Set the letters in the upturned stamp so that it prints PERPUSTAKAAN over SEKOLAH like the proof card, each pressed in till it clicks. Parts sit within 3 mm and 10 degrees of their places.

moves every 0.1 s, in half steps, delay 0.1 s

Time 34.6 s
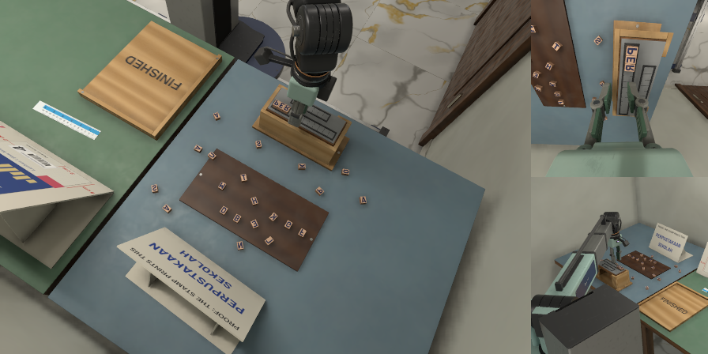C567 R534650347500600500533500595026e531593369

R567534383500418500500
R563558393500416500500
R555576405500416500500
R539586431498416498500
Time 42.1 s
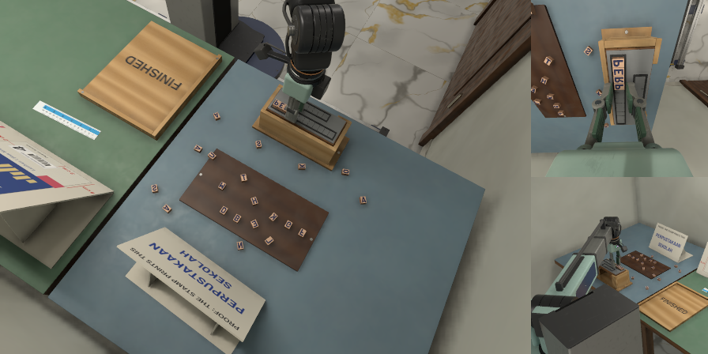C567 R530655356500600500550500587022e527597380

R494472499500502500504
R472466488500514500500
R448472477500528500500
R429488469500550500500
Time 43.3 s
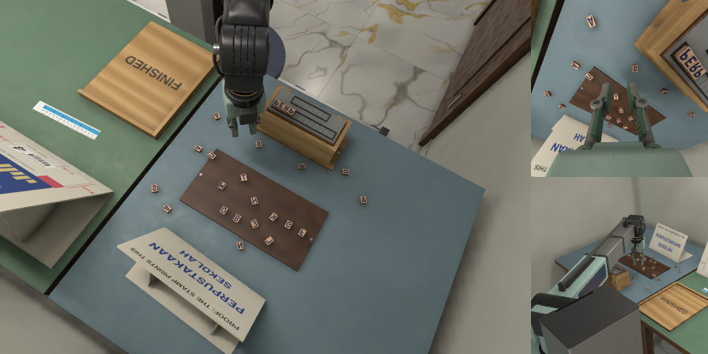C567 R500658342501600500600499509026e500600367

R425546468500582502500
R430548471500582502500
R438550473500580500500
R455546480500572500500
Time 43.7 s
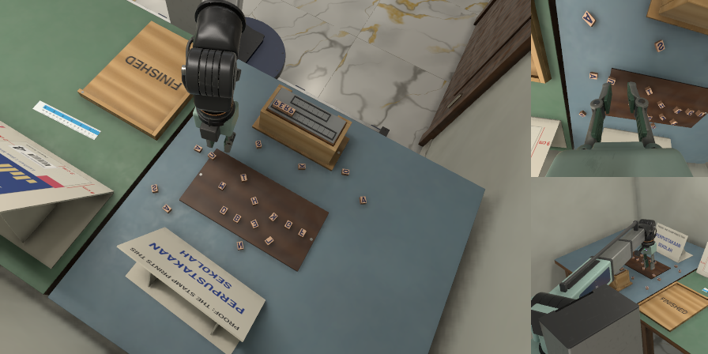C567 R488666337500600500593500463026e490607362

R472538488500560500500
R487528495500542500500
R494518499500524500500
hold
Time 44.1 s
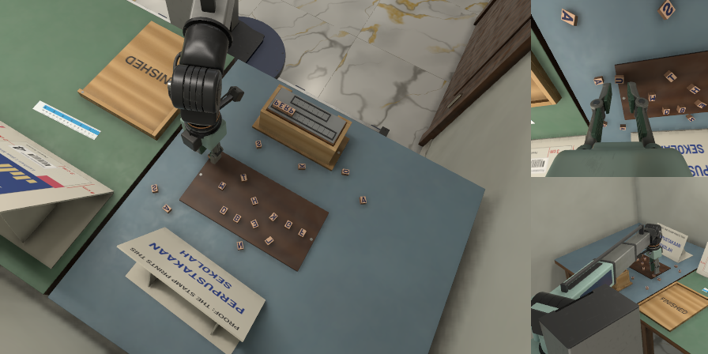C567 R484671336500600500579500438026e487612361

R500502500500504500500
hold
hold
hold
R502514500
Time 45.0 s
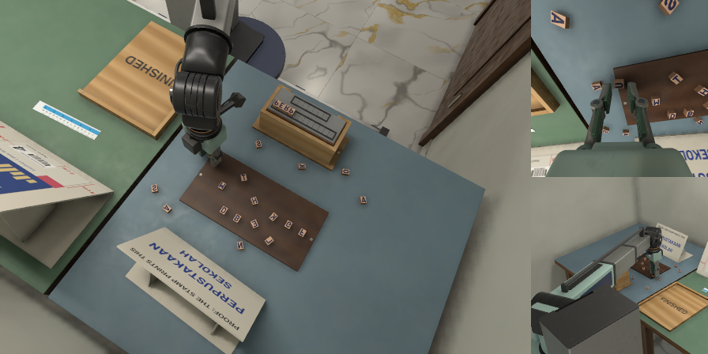C567 R484675336500600500577500436026e487615361

hold
hold
R500500500500500500474
hold
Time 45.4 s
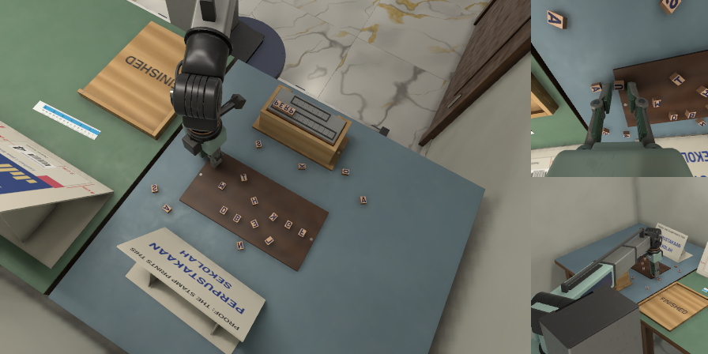C567 R484675336500600500577500436024e487615361

hold
hold
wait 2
R502486500500496500500
R505470503500490500500
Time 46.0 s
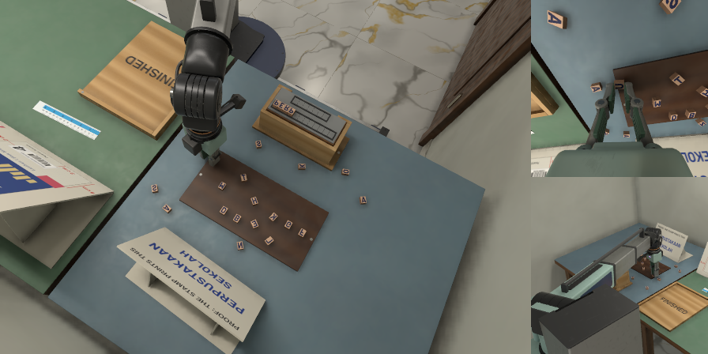C567 R484675336500600500577500436015e487615361

R525452509500476500500
R545442518500462500500
R564442524500446500500
R576446528500434500500
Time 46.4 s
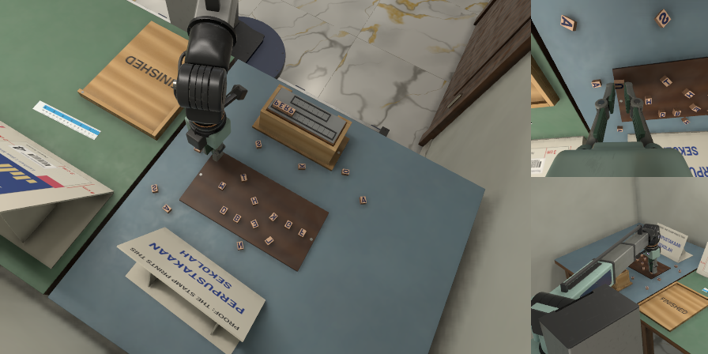C567 R489668338500600500586500448015e492607363

R580450529500426500500
R582452529500422500500
R582456529500422500500
R584458530500422500500
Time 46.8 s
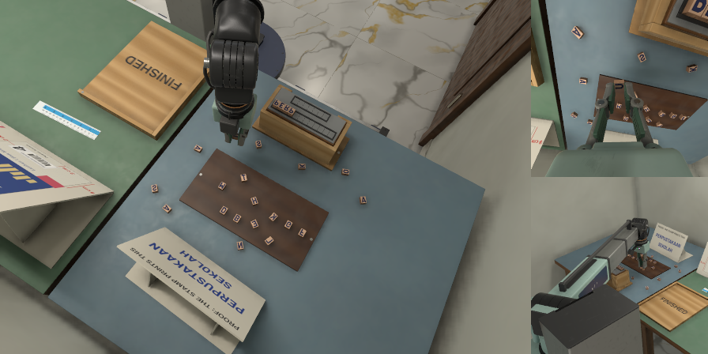C567 R502659342500600500599500488015e504600368

R583460532500422500500
R585464532500422500500
R585466532500422500500
R588470531500422498500
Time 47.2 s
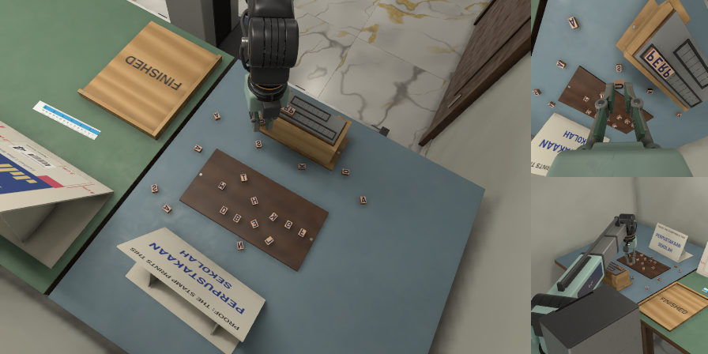C567 R516653348500600500594501533015e517595373

R586476530502422498500
R578486529502424500500
R561500523500430500500
R538512514500442500500
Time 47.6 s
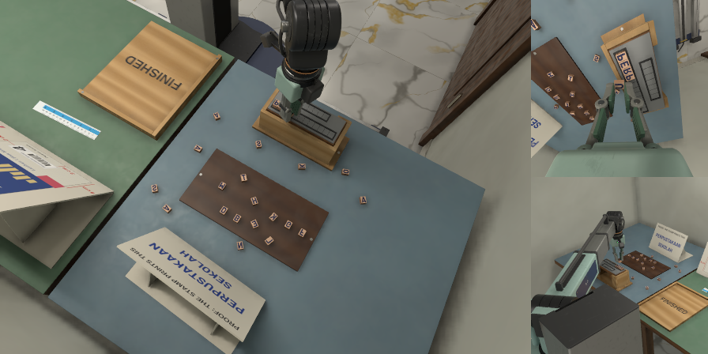C567 R530649352500600500571500571015e528592377

R519516508500460498500
R508514502500476498500
hold
R500504500
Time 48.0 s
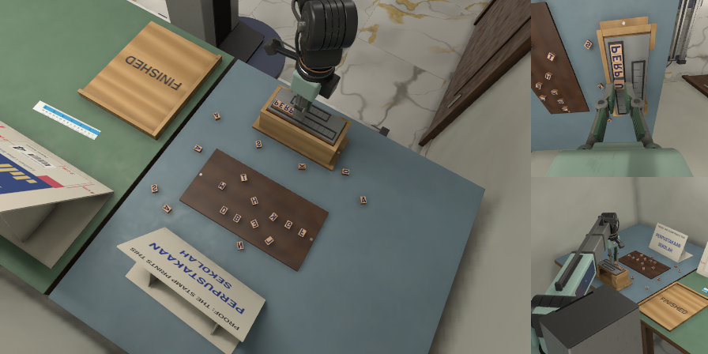C567 R534651354500600500552500585015e530594378

hold
hold
hold
R500506500
R500512500
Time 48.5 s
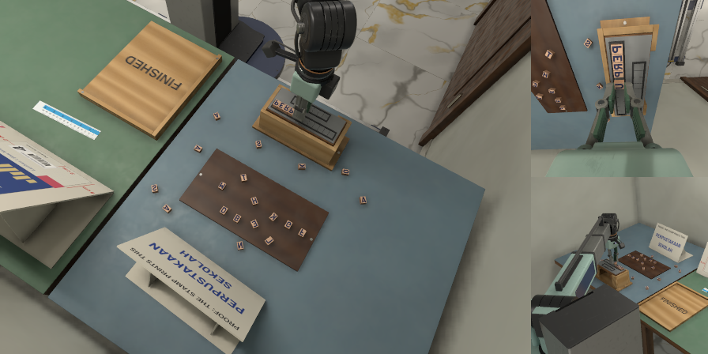C567 R534652354500600500552500586015e529594378

R498518500
R498520502
R498522502
R498522502
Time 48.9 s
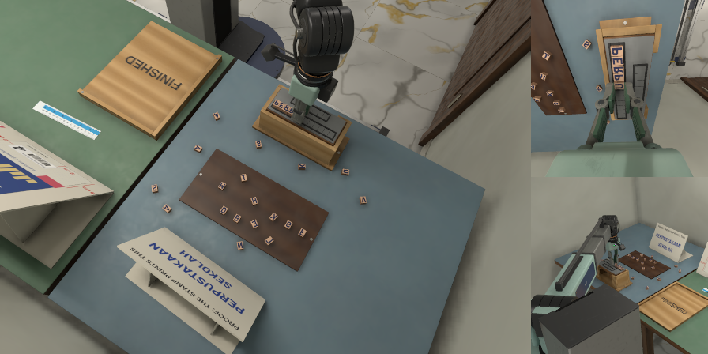C567 R533655354500600500552500586015e529597378

R500518500
hold
R500508500
R500500500500500500500
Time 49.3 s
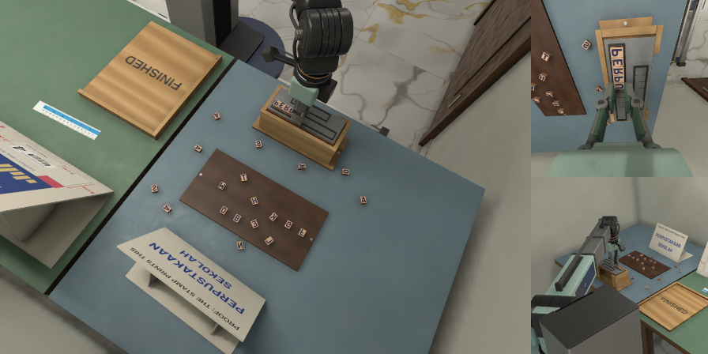C567 R533655354500600500552500586015e529598378

R500498500
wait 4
R500498500500500500510
R500500500500500500507
hold
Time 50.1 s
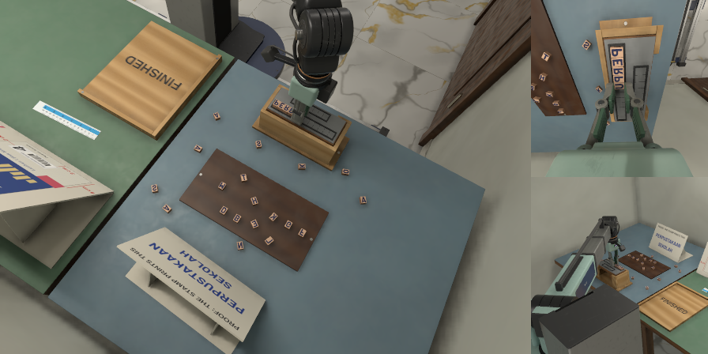C567 R533655354500600500552500586018e529597379

R500502500
hold
hold
hold
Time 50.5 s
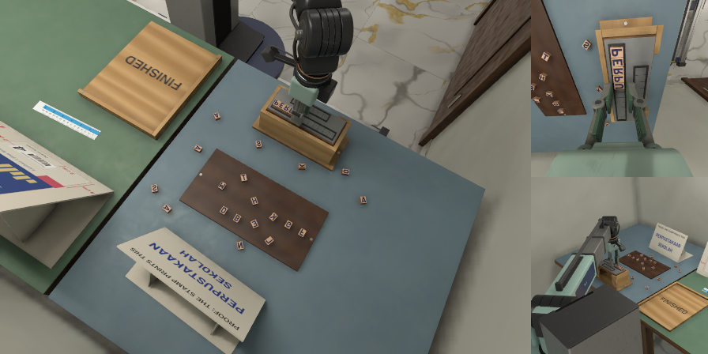C567 R533655354500600500552500586022e529597379

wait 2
R498484500
R493472496500502500504
R466468485500512500500
R439476471500528500500
R413490457500550500500
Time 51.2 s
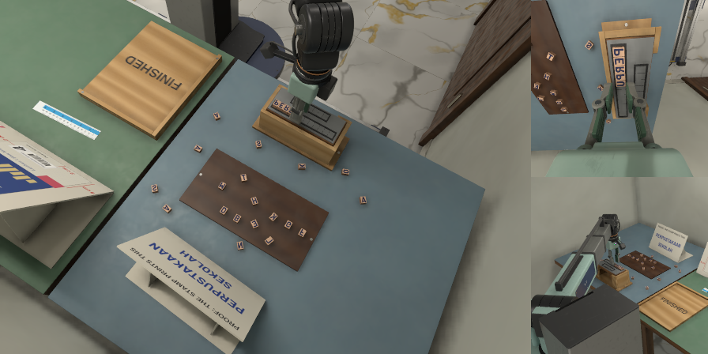C567 R531651353500600500555500584026e526594377

R402504451500566500500
R396514450500580500500
R394520449500586500500
R394524449500590500500
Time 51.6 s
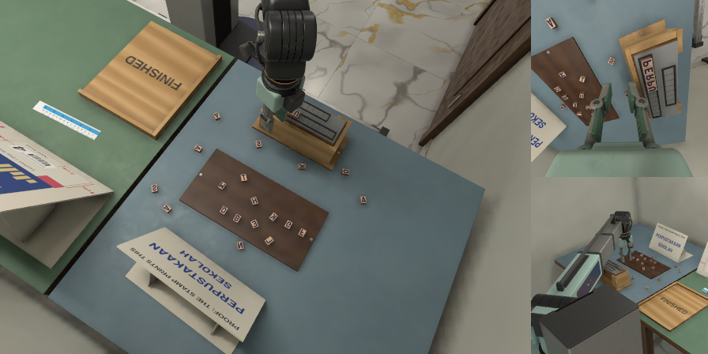C567 R514652345500600500582500557026e511595369

R396526450500590500500
R396526450500590500500
R396528450500590500500
R396530450500590502500
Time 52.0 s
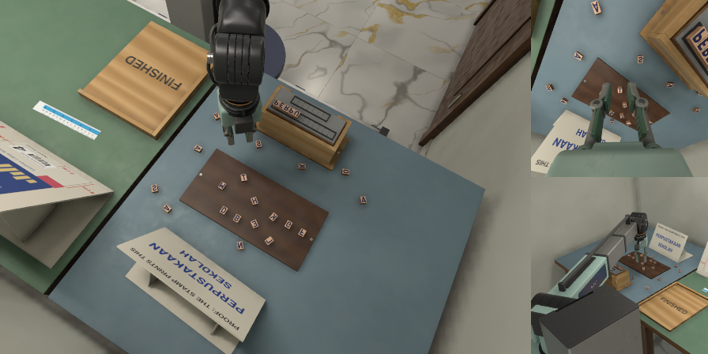C567 R497656336501600500600499508026e496599360

R396534450500590502500
R396534450500592502500
R398534450500592500500
R398536450500592500500
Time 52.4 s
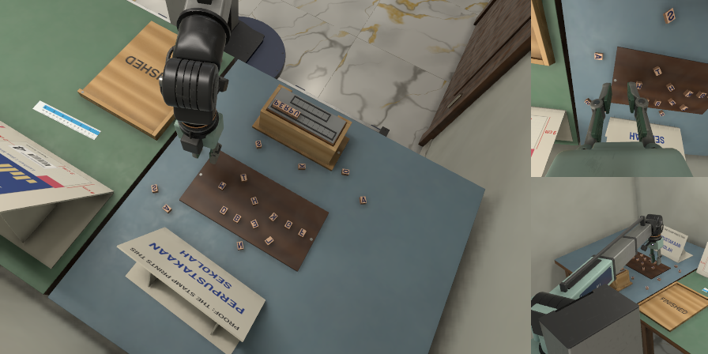C567 R479661328500600500590500457026e480604352

R400538450500590500500
R409540456500590500500
R422538463500588500500
R444532474500578500500
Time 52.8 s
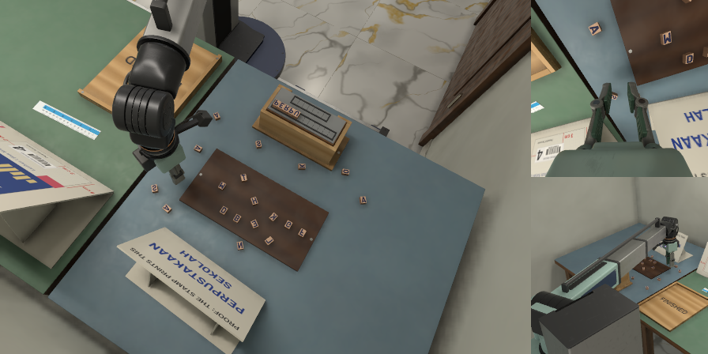C567 R463668320500600500556500417026e466610344

R463528482500562502500
R482522490500542502500
R493516496500524502500
hold
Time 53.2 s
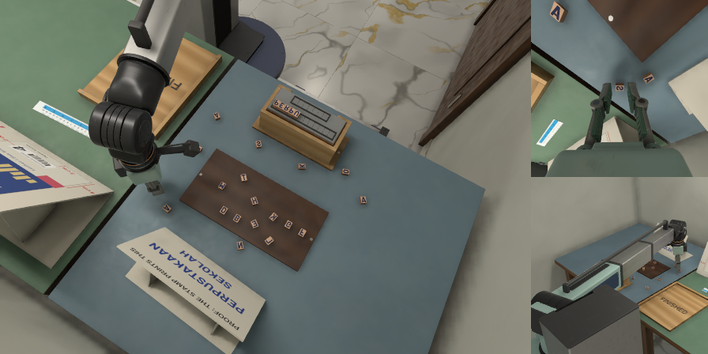C567 R457672317500600500525500403026e462613341

R500502500500504500500
hold
R500500500
hold
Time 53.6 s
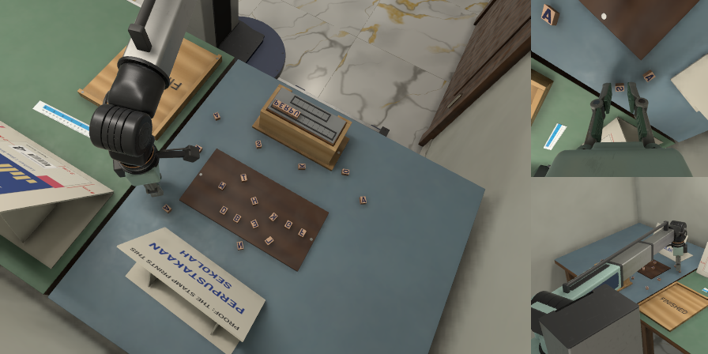C567 R457673317500600500522500402026e462613341

hold
R500514500500498500500
R500524500
R500526500
R500518498
hold
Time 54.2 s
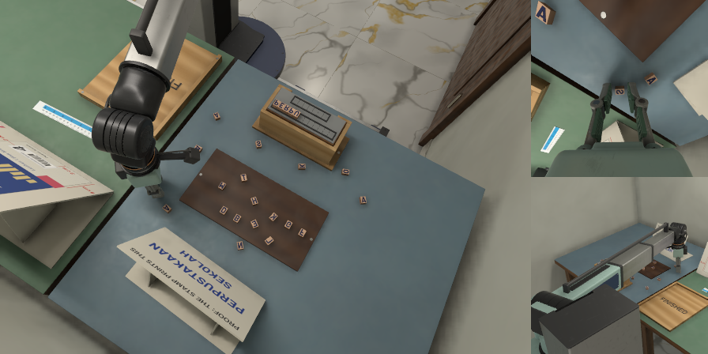C567 R457676317500600500523500403026e462617341

hold
R500502500500500500474
hold
hold
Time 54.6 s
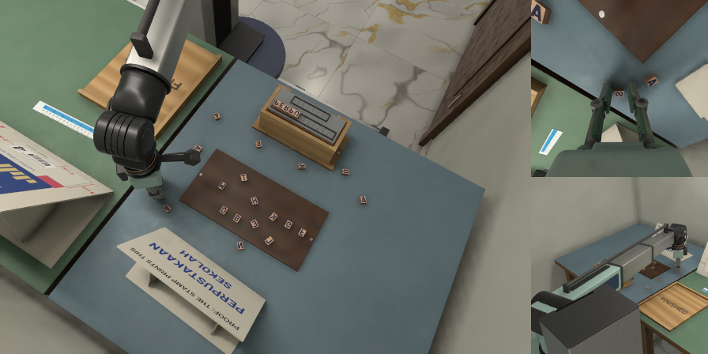C567 R457677317500600500523500403026e462617341

hold
hold
hold
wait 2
R504486501500502500500
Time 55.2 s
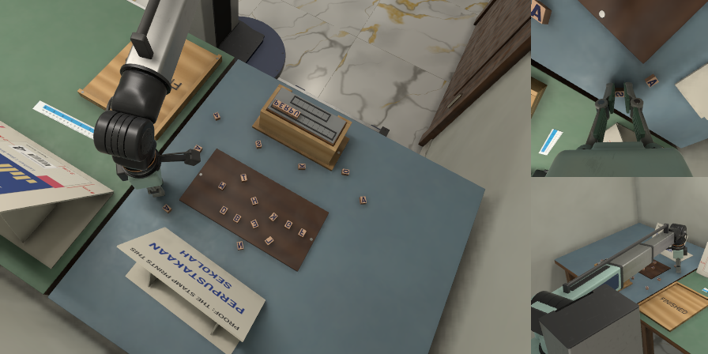C567 R457677317500600500523500403015e462617341

R509470504500506500500
R534458515500514500500
R561454529500520500500
R591454542500524500500
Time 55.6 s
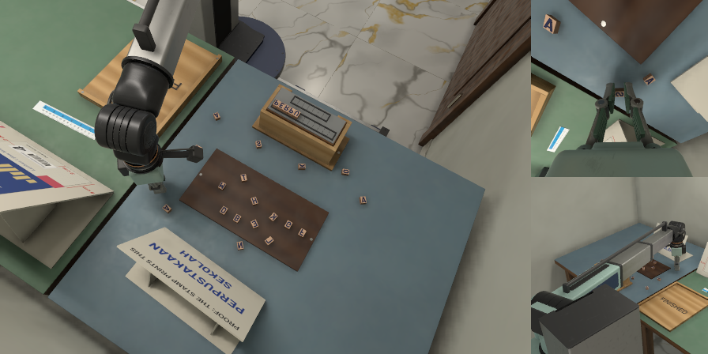C567 R461671319500600500517500401015e466612343

R610454550500526500500
R618452553500528500500
R621452556500528500500
R623454557500526500500
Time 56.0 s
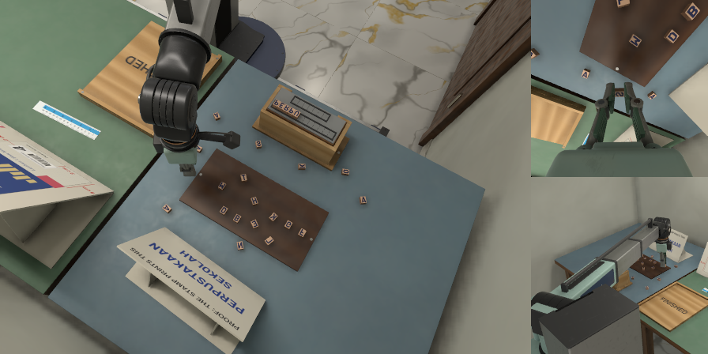C567 R480663327500600500501500400015e483605352

R625456557500526498500
R625458557500526498500
R625458557500526498500
R625462557500526500500
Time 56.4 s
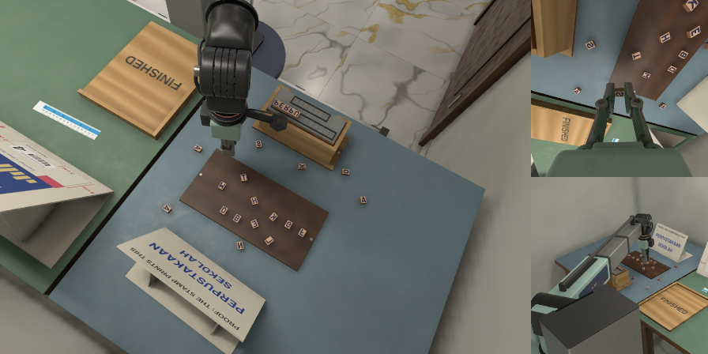C567 R501656337500600500486500401015e502598362

R625464557500528500500
R627466557500528500500
R625470557500528498500
R612480552500526498500
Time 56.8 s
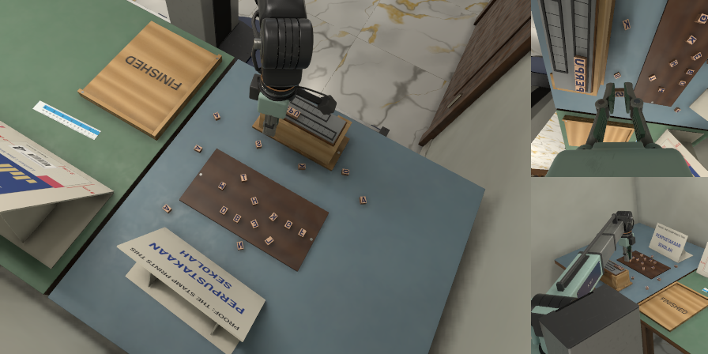C567 R522650346500600500470500405015e520593371

R591490542500526498500
R563502530500526500500
R541512519500526500500
R521516508500520500500
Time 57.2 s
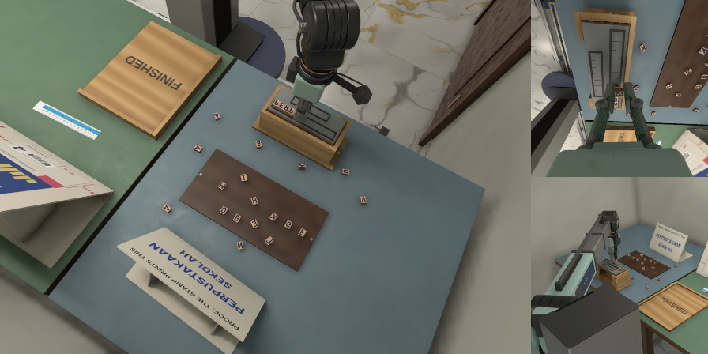C567 R535650352500600500456500410015e531593377

R509514504500514498500
R502508500
R500504500500504500500
hold
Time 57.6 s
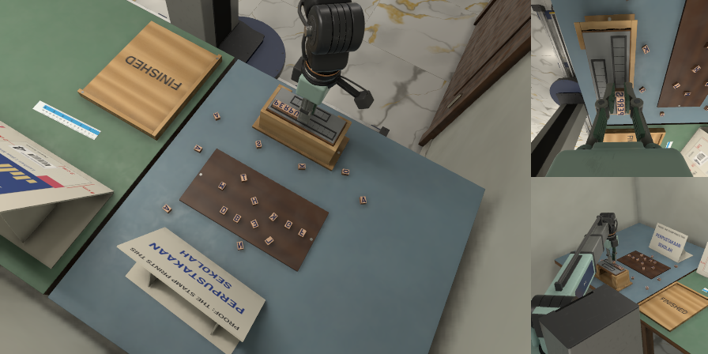C567 R536651352500600500450500413015e532594377

hold
hold
R500506500
R500512498
R498516498
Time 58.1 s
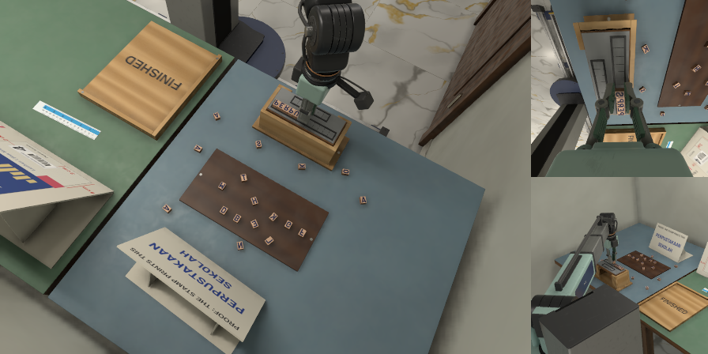C567 R536652352500600500450500413015e532595377

R498518500
R498522502
R498522502
R500518500
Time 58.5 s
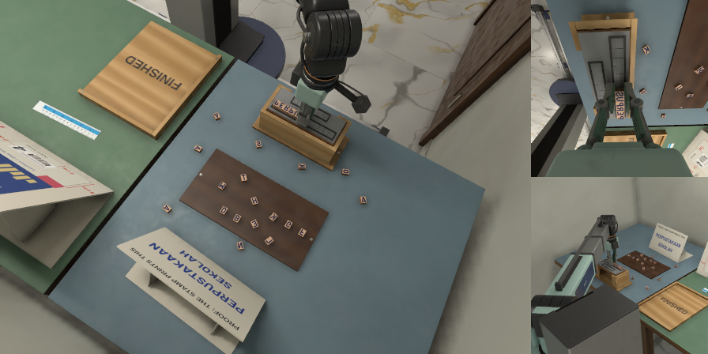C567 R536655352500600500450500413015e532597377

hold
R500508500
R500498500
R500496500
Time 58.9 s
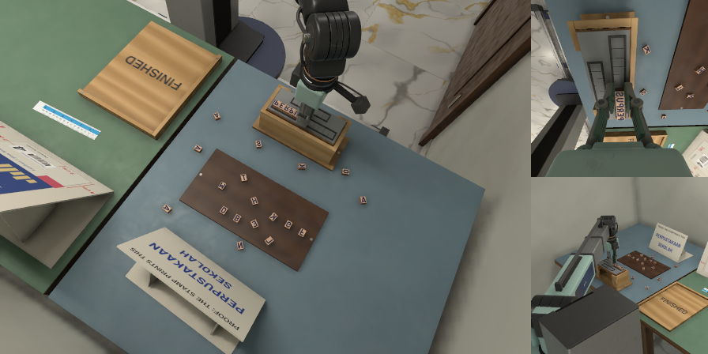C567 R536655352500600500450500413015e532598377

hold
hold
hold
hold
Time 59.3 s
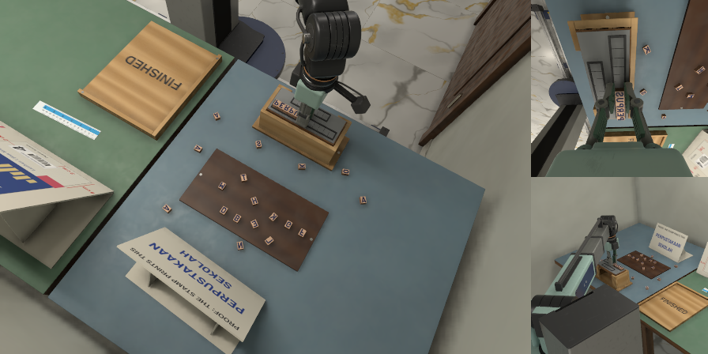C567 R536655352500600500450500413015e532597377

R500500500500500500510
R500502500500500500507
hold
hold
hold
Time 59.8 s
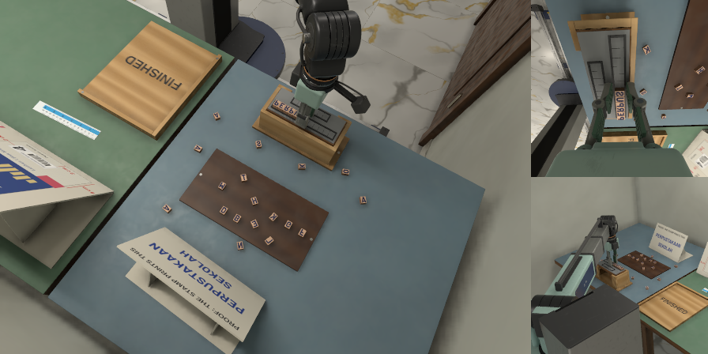C567 R536655352500600500450500413022e532597377

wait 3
R498484500
R495472497500498500504
R474470478500488500500
R450482457500474500500
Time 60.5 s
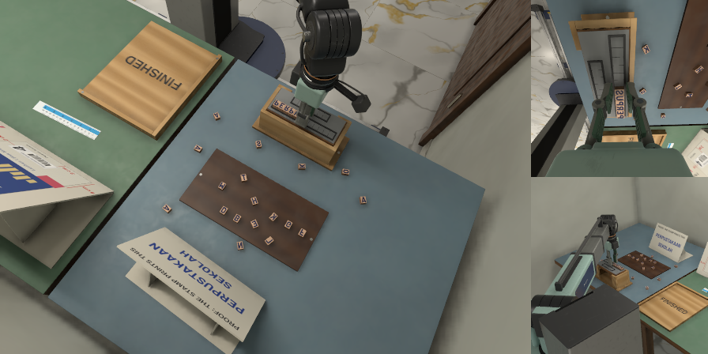C567 R535652352500600500451500413022e531595376

R424506435500462500500
R406528421500454500500
R401548416500450500500
R400560414500450500500
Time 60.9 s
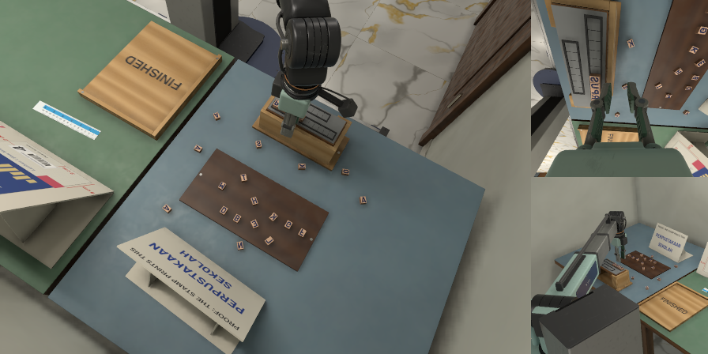C567 R523654342500600500471500404026e519597365

R405566419500450500500
R413568427500450500500
R431564440500450500500
R448556456500452502500
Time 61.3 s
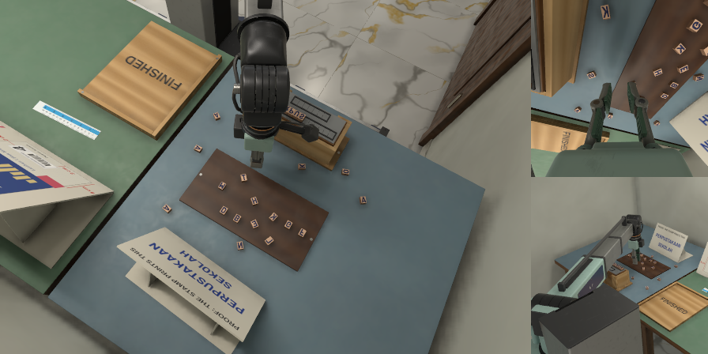C567 R507664328501600500499500400026e506607352

R470542475500462502500
R486526489500476502500
hold
hold
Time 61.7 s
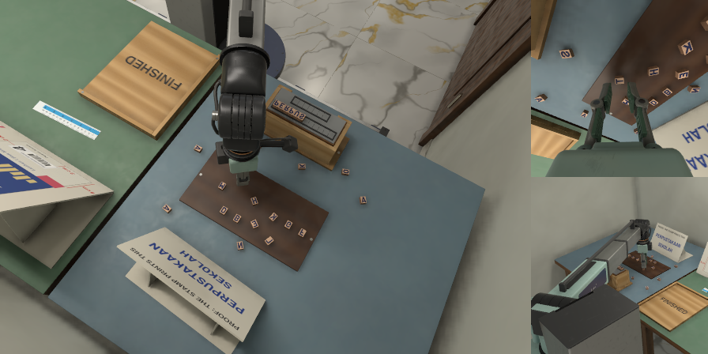C567 R502671324500600500520500402026e503612349

hold
hold
hold
R500512500500498500500
R500524500500496500500
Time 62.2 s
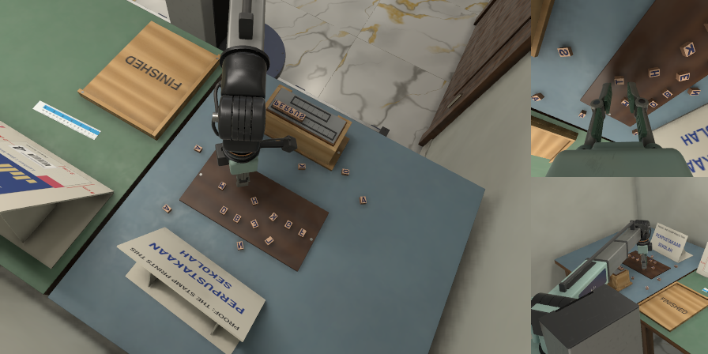C567 R502672324500600500521500402026e503612349

R500526500
R500518500
hold
hold
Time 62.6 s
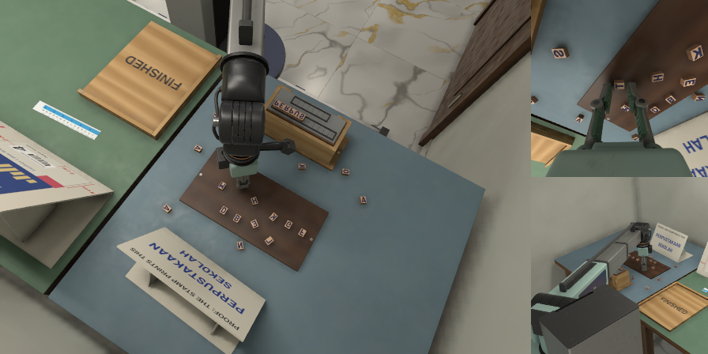C567 R502675324500600500522500403026e503615349

R500502500500500500474
hold
hold
hold
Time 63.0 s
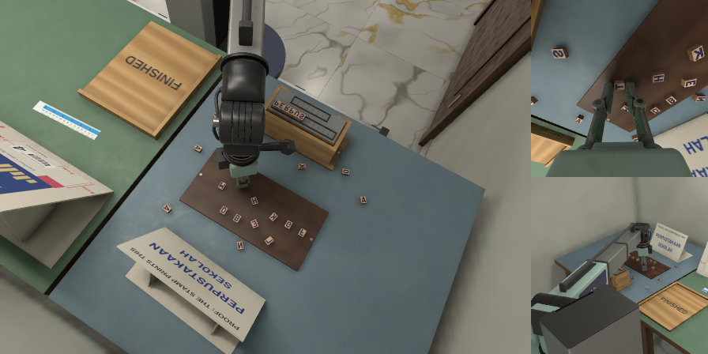C567 R502675324500600500522500403015e503616349

hold
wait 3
R500484500500496500500
R504470503500490500500
R514456509500478500500
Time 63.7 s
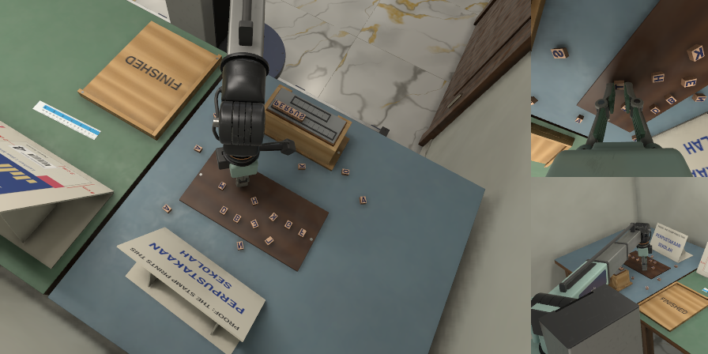C567 R502674324500600500523500403015e503614349

R525452517500462500500
R533454525500442500500
R539458531500426500500
R542462531500418498500
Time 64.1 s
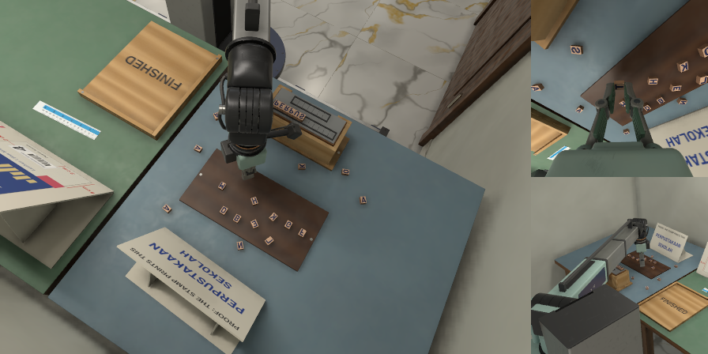C567 R506667327500600500546500411015e507607353

R546462532500414498500
R546464532500412500500
R546466534500412500500
R546468534500412500500
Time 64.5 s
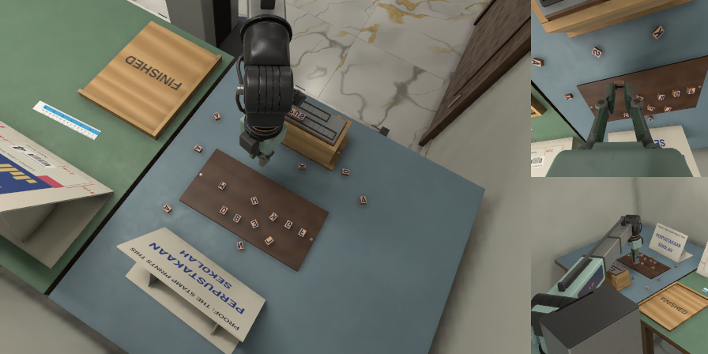C567 R514660332500600500583500444015e514602358

R548468535500412500500
R548470535500412500500
R548470535500412500500
R548472535502412500500
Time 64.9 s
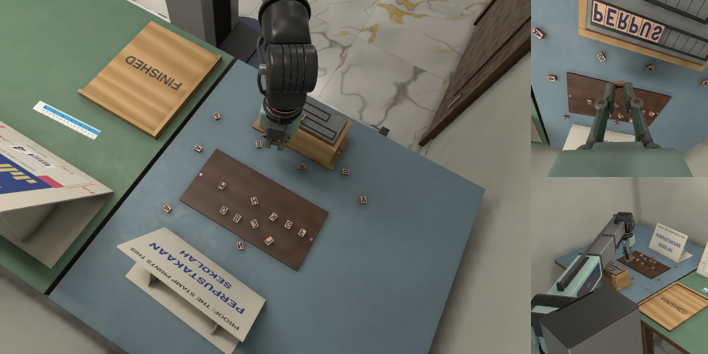C567 R522655338500600500600500491015e521597364

R548472535502412500500
R549474537500412500500
R551478537500412500500
R551484537500412500500
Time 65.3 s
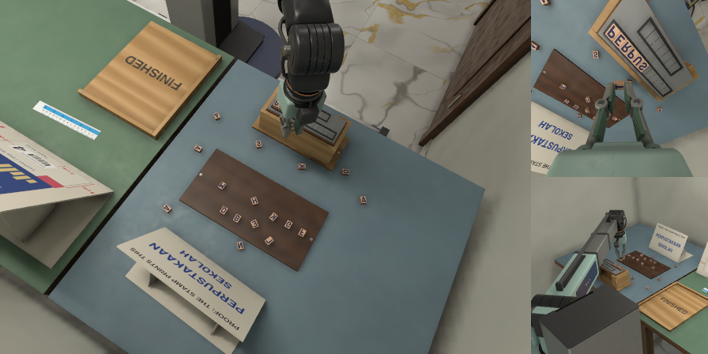C567 R530650344500600500591500541015e528593370

R551490537500414500500
R541502529500424498500
R526512520500438498500
R514518509500460498500
